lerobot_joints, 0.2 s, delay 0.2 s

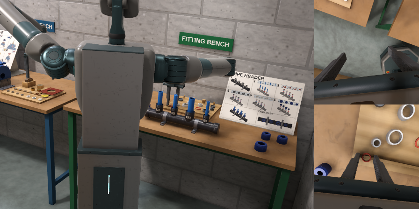R joints 82 50 -93 97 -97 81 -107, 621 -325 34, 0 0 -100, -43 -90 0, 42. L joints -41 131 21 102 118 -60 26, 569 448 179, 0 0 -100, 0 -100 0, 128. Torso joints 677. Base. Camera -1213 -61 717, 93 -9 -35, -6 -99 8
{"right_j1.pos": 82.1, "right_j2.pos": 50.0, "right_j3.pos": -93.3, "right_j4.pos": 96.6, "right_j5.pos": -96.6, "right_j6.pos": 81.3, "right_j7.pos": -107.4, "right_grip.pos": 33, "left_j1.pos": -40.6, "left_j2.pos": 131.3, "left_j3.pos": 20.8, "left_j4.pos": 101.6, "left_j5.pos": 118.2, "left_j6.pos": -60.0, "left_j7.pos": 26.1, "left_grip.pos": 100, "t1.pos": 677.3, "forward.pos": 0.0, "left.pos": 0.0, "turn_left.pos": 0.0}

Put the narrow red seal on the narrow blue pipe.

{"right_j1.pos": 82.1, "right_j2.pos": 49.9, "right_j3.pos": -93.3, "right_j4.pos": 96.5, "right_j5.pos": -96.5, "right_j6.pos": 81.2, "right_j7.pos": -107.5, "right_grip.pos": 0, "left_j1.pos": -40.6, "left_j2.pos": 131.3, "left_j3.pos": 20.8, "left_j4.pos": 101.6, "left_j5.pos": 118.2, "left_j6.pos": -60.0, "left_j7.pos": 26.0, "left_grip.pos": 100, "t1.pos": 677.3, "forward.pos": 0.0, "left.pos": 0.0, "turn_left.pos": 0.0}
